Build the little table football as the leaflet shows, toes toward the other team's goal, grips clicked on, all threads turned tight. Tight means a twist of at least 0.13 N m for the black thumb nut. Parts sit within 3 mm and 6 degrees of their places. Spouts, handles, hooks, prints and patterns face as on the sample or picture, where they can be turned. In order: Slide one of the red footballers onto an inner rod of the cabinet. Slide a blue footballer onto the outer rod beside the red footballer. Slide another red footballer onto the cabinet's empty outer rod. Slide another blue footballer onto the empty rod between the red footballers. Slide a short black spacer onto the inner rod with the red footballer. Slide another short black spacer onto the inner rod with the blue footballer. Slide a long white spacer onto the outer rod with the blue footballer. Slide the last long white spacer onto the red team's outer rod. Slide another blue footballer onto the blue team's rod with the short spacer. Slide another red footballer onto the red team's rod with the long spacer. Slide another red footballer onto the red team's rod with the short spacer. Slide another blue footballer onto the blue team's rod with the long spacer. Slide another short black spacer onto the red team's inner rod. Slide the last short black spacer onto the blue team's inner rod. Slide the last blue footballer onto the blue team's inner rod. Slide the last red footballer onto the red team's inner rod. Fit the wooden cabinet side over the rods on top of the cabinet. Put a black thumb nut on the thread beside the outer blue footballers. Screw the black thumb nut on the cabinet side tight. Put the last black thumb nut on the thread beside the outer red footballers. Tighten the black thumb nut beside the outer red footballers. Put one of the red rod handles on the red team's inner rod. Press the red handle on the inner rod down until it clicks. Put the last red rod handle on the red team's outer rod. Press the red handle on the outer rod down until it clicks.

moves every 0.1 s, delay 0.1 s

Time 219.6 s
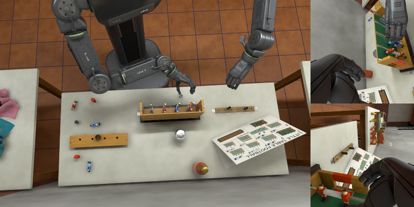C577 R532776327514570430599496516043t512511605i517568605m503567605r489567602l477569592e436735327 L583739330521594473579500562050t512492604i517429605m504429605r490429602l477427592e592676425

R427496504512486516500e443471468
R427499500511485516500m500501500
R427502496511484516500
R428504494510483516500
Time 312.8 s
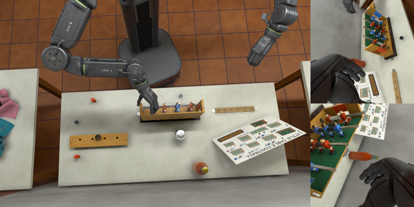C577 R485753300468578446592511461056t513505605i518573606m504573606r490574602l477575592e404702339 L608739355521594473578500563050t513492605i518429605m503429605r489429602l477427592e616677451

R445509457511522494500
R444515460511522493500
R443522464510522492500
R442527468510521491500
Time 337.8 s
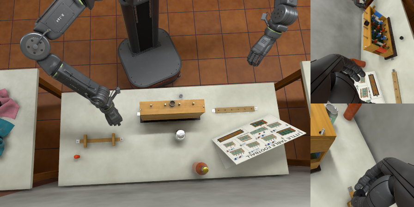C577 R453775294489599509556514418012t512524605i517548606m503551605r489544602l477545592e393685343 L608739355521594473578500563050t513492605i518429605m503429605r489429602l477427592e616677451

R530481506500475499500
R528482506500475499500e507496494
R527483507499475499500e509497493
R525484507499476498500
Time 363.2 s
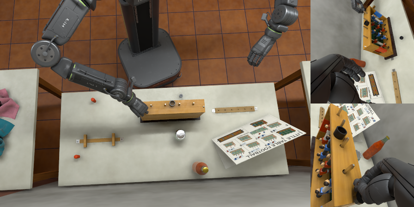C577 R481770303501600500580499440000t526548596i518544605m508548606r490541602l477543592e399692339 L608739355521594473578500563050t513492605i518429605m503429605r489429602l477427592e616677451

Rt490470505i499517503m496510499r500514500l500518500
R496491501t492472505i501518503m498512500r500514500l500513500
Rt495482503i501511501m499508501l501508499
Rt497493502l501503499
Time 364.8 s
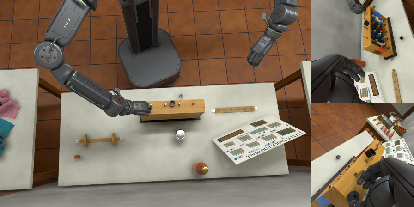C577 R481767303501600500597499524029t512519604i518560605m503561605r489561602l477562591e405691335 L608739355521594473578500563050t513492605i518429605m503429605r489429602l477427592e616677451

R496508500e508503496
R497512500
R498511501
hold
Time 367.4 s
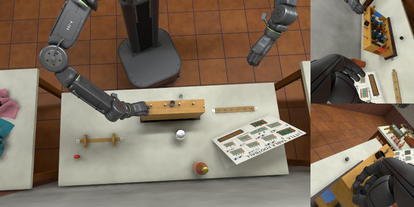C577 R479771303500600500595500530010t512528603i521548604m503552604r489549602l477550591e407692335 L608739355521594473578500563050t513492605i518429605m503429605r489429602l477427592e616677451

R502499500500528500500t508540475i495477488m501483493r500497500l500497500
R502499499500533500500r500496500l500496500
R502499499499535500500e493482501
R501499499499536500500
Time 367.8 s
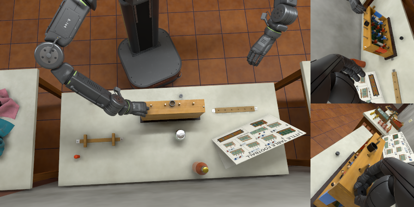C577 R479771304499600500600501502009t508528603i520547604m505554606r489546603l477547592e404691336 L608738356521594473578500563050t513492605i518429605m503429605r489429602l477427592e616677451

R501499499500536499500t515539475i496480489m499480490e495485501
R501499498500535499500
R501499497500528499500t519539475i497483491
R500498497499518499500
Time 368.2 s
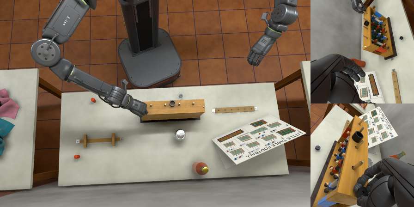C577 R480771304499600501593501463006t504529602i519544603m499552605r489545602l477546591e402686336 L608739356521594473578500563050t513492605i518429605m503429605r489429602l477427592e616677451

hold
Rt506534477i498481490m506477488r500499500l500499500
Rt499526481i498480489m505484493r500497500l500497500
Ri498477488m504486494r500497500
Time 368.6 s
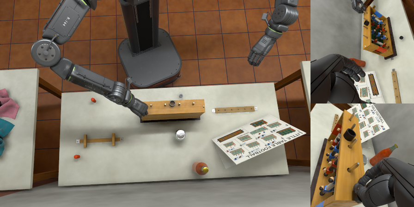C577 R481771303500600500589500454000t522543598i517544604m501548604r489544602l477546591e401688337 L609739356521594473578500563050t513492605i518429605m503429605r489429602l477427592e616677451

R494497500t499524483i499480489
R494490501t496512493i499490495m501495497r500505500l499504501
R494485501t490485506i500506500m500506499r500511500l499512501
R494486500t490470509i501514501m500510500r500514500l500516500
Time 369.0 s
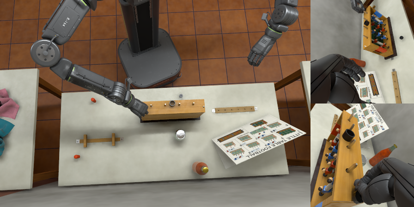C577 R481769303500600500588500453000t524547597i516547605m503550605r489546602l476548592e400687338 L609739355521594473578500563050t513492605i518429605m503429605r489429602l477427592e616677451

R495491500500500500500t490471508i501514501m500511500r500514500
Rt493481504i501510501l501507499
Rm500503500l501504500
R501500501t498498500
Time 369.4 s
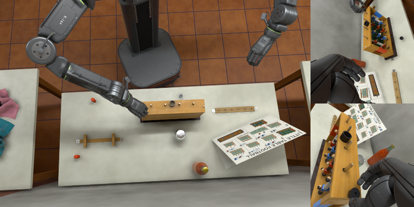C577 R479767303500600500588500453027t514520605i518560606m503560605r489559602l477560592e399686338 L608738355521594473578500563050t513492605i518429605m503429605r489429602l477427592e616677451

hold
hold
R499500502500489500500
R499500501500478500500t500499500
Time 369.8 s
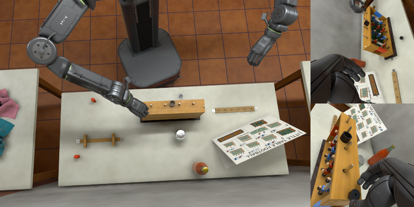C577 R480767303500600500589500455028t513519605i518560606m503560605r489560602l477562592e399685338 L608739356521594473578500563050t513492605i518429605m503429605r489429602l477427592e616677451

R499500500500469500500
R500499499500466500500
R500498500500465499500
R500498501500464499500
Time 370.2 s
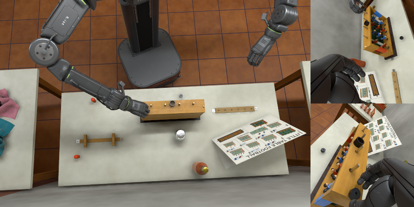C577 R479767303499600500599501490029t513518605i518560606m503560605r489560602l477562592e402686336 L608739355521594473578500563050t513492605i518429605m503429605r489429602l477427592e616677451

R501498502500464498500
R500499501500466499500e518511491
R500501502500476499500
R499503501
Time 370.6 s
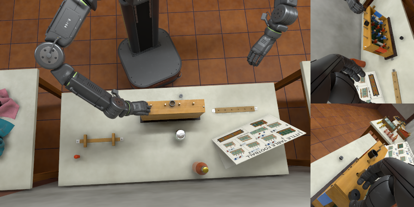C577 R480767303500600500596500527029t513518605i518560606m503560605r489560602l477562592e406689335 L608739355521594473578500563050t513492605i518429605m503429605r489429602l477427592e616677451

R499509502500495500500
R499512502
R499510501
hold
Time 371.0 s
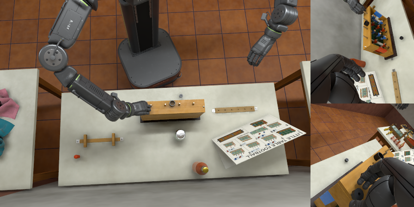C577 R480770303500600501595500531029t513518605i518560606m503560605r489560602l477562592e407691334 L608739356521594473578500563050t513492605i518429605m503429605r489429602l477427592e616677451

hold
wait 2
Rt500506500i500494500m500494500r500494500l500495500
Rm500490500l500490500
Rt500506500i500494500m500495500r500494500
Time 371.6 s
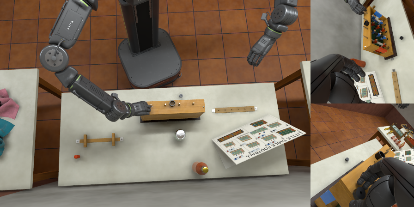C577 R480771303500600500595500531027t513519605i518559606m503559605r489559602l477561592e408692334 L608739355521594473578500563050t513492605i518429605m503429605r489429602l477427592e616677451

Rt500505500i500494500m500495500r500494500
Rt500505500m500499500
Rt501513496i500493498m500495498r500494500l500496500
R499500501t502524490i499488495m501492496
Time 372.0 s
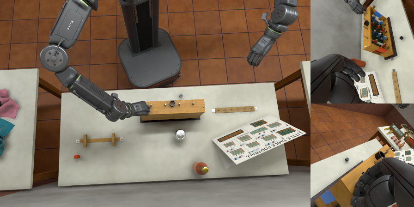C577 R480771303500600500595500531015t513525605i518552606m503553606r489551602l477552592e408692334 L608739355521594473578500563050t513492605i518429605m503429605r489429602l477427592e616677451

Rt503525489i499488494
Rt502523491i499488496m501491497l500498500
Rt502522492i499488496m500490497r500498500l500498500
Rt502523491i499487496m500489496
Rt502521492i499488496m500490496
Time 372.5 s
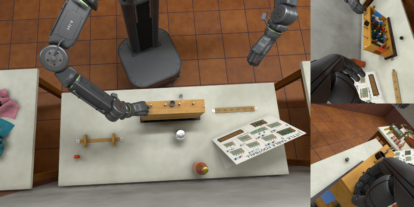C577 R479771303500600500595500531012t513526604i518551606m503552606r489546602l477547592e407692334 L608739355521594473578500563050t513492605i518429605m503429605r489429602l477427592e616677451

Rt502518494i499491497m501492497
Rt501515495i499492497m501494498
R500499501499502500500t501517494i499491497m501493497
R500499501499511500500t503528487i499485494m501489495
R500499500500522500500t505535481i499481491m501487494
R499500500500531500500
R500500500500534500500t506538478i499479490m501486493e490483503
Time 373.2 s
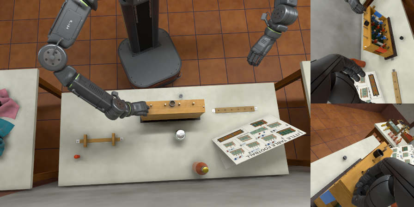C577 R479771303500600500598500522012t512527604i517551605m503552606r489546602l477547592e406691335 L608739355521594473578500563050t513492605i518429605m503429605r489429602l477427592e616677451

R500499500500535500500t508539476i499478489m501484492
R500499499500536500500t511540473i498477488m501482491e496483500
R500499500500536500500t513540474i498478489e494494503
R500499499500534499500t515540474m499480490
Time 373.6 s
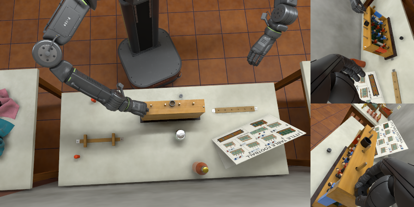C577 R479771304499600500599501483010t506529603i518549605m505554606r489546602l477547592e403685336 L608739356521594473578500563050t513492605i518429605m503429605r489429602l477427592e616677451

R500499498499524499500
R499498498499514499500t520539474i498482490m496478489
Rt522540473i498484491m494477488
hold
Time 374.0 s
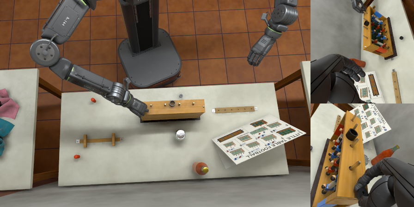C577 R480771304500600500589500455007t501530602i518545604m508555606r489546602l477547592e400687338 L608739356521594473578500563050t513492605i518429605m503429605r489429602l477427592e616677451

Rt524540472m501479489
hold
R498499497500507501500
R499499498500517501500i498481490m502480490
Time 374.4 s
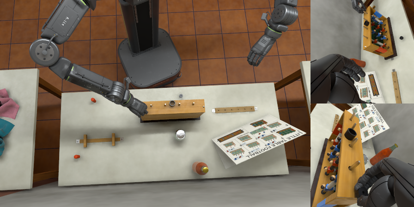C577 R480771304500600500589500454009t504529603i519547604m502554606r489546602l477547592e400687338 L608739356521594473578500563050t513492605i518429605m503429605r489429602l477427592e616677451

R499499498499522500500
R497499496t500530478i498480489m502481492r500498500l500498500
R494498498499510500500t494516489i499481490r500497500l500497500
Rt492509496m501485494
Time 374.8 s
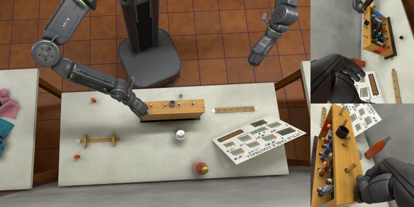C577 R481771304500600500579500439000t527556590i517542602m503549605r489545603l477547592e399691339 L609739355521594473578500563050t513492605i518429605m503429605r489429602l477427592e616677451

Rt492509494r500498500l500498500
Rt493510493i499482490m502484492r500498500
Rm498483492l500499500
R498500501500500500500
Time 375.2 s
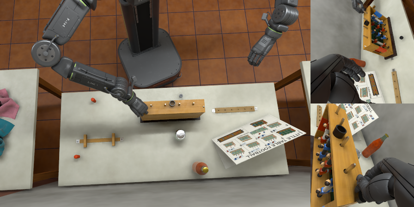C577 R481771304501600500577500437000t527556591i517542603m508550606r489542603l477544592e399692339 L609739356521594473578500563050t513492605i518429605m503429605r489429602l477427592e616677452

hold
Ri498483490l500499500
Rt494510493i498485490
Rt494509493i497485490
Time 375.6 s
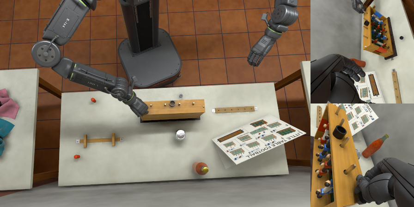C577 R482771304501600500578499437000t527556592i517540602m508549606r489541603l476543592e399692339 L608739355521594473578500563050t513492605i518429605m503429605r489429602l477427592e616677451

R495497501t496507494i497487490l500501500
R495490501t493496503i496498496m496492495r500506500l499505500
R495485502t492474513i496513502m496504499r500513501l499515501
R495486501t491462515i497523504m496510500r500516501l500517500
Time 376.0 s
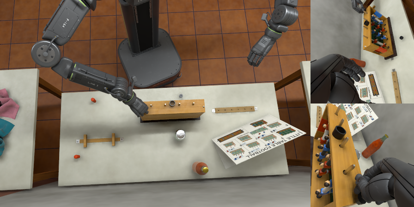C577 R482770304501600500578499437000t528555592i517539600m507549606r489542603l476544592e399691339 L608739355521594473578500563050t513492605i518429605m503429605r489429602l477427592e616677451

Rt493464512i498524504m498510499r501510499l501512499
Rt493479504i499514502r500508499l502506499
Rt495493500m500502499l501503500
Rt496499499r500503500l500502500
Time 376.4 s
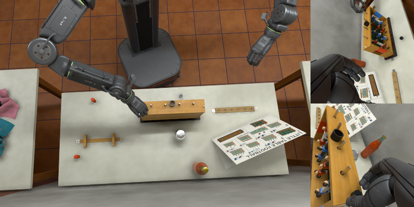C577 R480767304501600500577500437030t518518606i514562604m503561605r490557602l477560592e398690340 L608738356521594473578500563050t513492605i518429605m503429605r489429602l477427592e616677451

Rm500499500
hold
R499500502500496500500r500501500l500501500
R499500502500483500500
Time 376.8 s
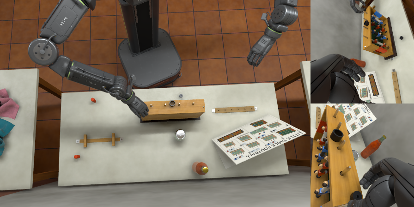C577 R481767304501600500577500437032t514517605i514562604m503561605r490560602l477562592e398690340 L608739356521594473578500563050t513492605i518429605m503429605r489429602l477427592e616677451

R500500502500470500500t499500500
R499499500500462500500
R499499498499459499500t499501499
R500498498499458499500
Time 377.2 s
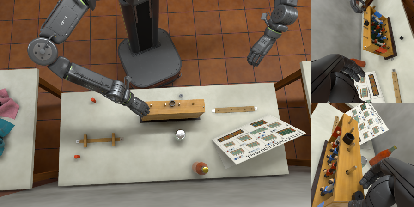C577 R480768304500600501593501464032t513517605i513562604m503561605r490561602l477563592e401685337 L608739355521594473578500563050t513492605i518429605m503429605r489429602l477427592e616677451

R500498500499457499500
R501498502500456498500
R500498502500458498500
R498500501500470499500
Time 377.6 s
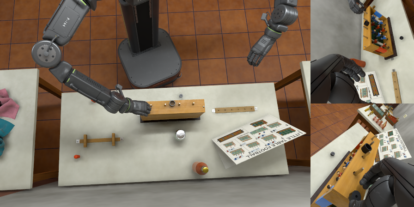C577 R480767304500600500599500512031t513518604i513562604m503561605r490561602l477563592e404690335 L608739355521594473578500563050t513492605i518429605m503429605r489429602l477427592e616677451

R496502499
R496508499
R497511500
R499510501
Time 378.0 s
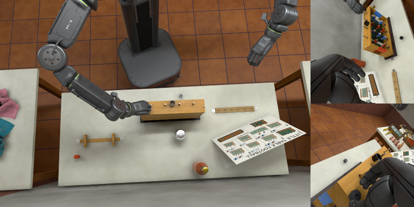C577 R480768303501600500595499531031t513518604i513562604m503561605r490561602l477563592e406692335 L608739355521594473578500563050t513492605i518429605m503429605r489429602l477427592e616677451

hold
hold
hold
R499499501i501504500r500499500
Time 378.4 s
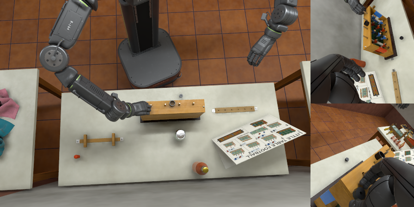C577 R480771303500600500595500531031t513518604i514562604m503561605r490561602l477563592e407693335 L608739355521594473578500563050t513492605i518429605m503429605r489429602l477427592e616677451

Rt499506500i501500500m501493500r500493500l500494500
Rt499511500i501494500m500489500r500489500l500489500
Rm500494500r500494500l500493500
Rt500501500i500494500m500494500r500495500l500495500
Rt500498499i501494500m500499499
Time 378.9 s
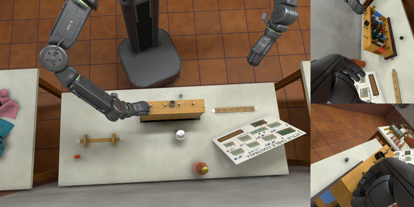C577 R479771303500600500595500531018t512525605i515558604m503553606r489552602l476554592e407693335 L608739355521594473578500563050t513492605i518429605m503429605r489429602l477427592e616677451

Rt501513496i501501499m501496498r500499500
Rt503530488i501493497m501492496
Rt503530488
Rt503530486i500492498m500490496
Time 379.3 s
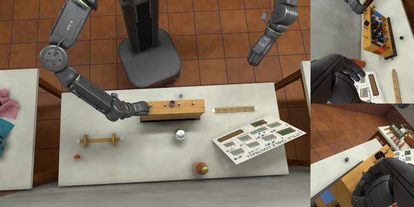C577 R479771303500600500595500531014t513527604i516554603m504552605r489551602l476552592e407693335 L608739355521594473578500563050t513492605i518429605m503429605r489429602l477427592e616677451

Rt503531483i501489497m500487494
Rt504534480i501487495m501485493
Rt505537477i501484495m501484493
Rt505538475i500483494m501484492
hold
R502499501500502500500
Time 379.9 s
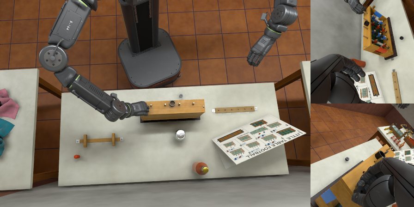C577 R479771303500600500595500531011t514530604i516553603m502553605r489551602l476552592e407693335 L608739355521594473578500563050t513492605i518429605m503429605r489429602l477427592e616677451

R502499501500512500500
R502499501500523500500
R502499501499532500500
R502499500499535500500e490484503
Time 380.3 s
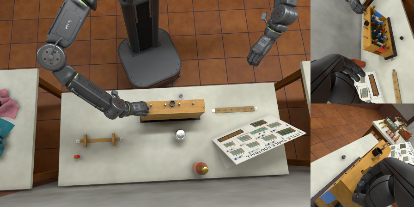C577 R479771304500600500598500517011t513530604i516553603m502554605r489551602l476552592e405692336 L608739355521594473578500563050t513492605i518429605m503429605r489429602l477427592e616677451

R502499499499536500500
R502499499500536499500m502482491
R502499500500536499500e495491502
R502499499500533499500
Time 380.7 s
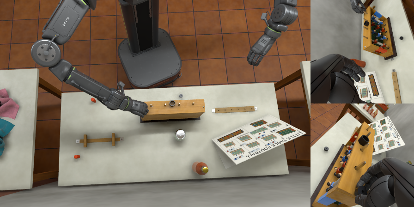C577 R479771304499600500597501477010t507530603i517552603m502554605r489551602l476552592e402687336 L608739356521594473578500563050t513492605i518429605m503429605r489429602l477427592e616677451

R501499498500524499500
Rt516537476i500486494m503481491
hold
Rt519537476m501480491
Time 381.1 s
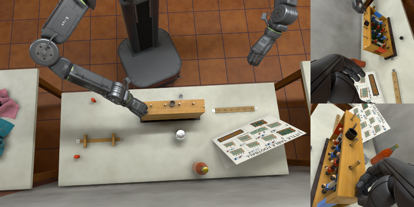C577 R479771304500600500589500454009t504531602i519550603m507555606r489551602l476552592e400688338 L608739356521594473578500563050t513492605i518429605m503429605r489429602l477427592e616677451

hold
hold
R500499499499507500500t519538475m498479490
R500499499500519500500
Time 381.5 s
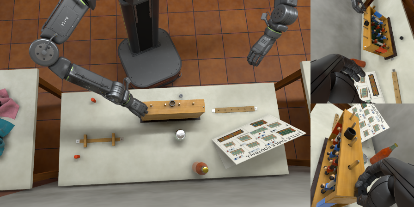C577 R479771304500600500589500453009t505531603i519550603m506555606r489551602l476552592e400688338 L608739356521594473578500563050t513492605i518429605m503429605r489429602l477427592e616677451

R500499499500529500500
R500499498500535500500t520538474i497486493
R500498498499530499500
R499498498499520499500
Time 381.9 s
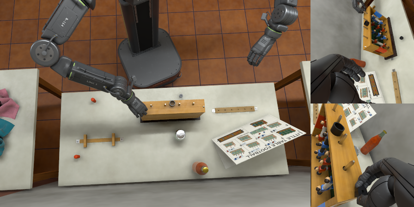C577 R480771304500600501568501427010t505530603i519550603m506556606r489551602l476552592e399694340 L608739356521594473578500563050t513492605i518429605m503429605r489429602l477427592e616677451

hold
hold
hold
Rt521538473m499478489
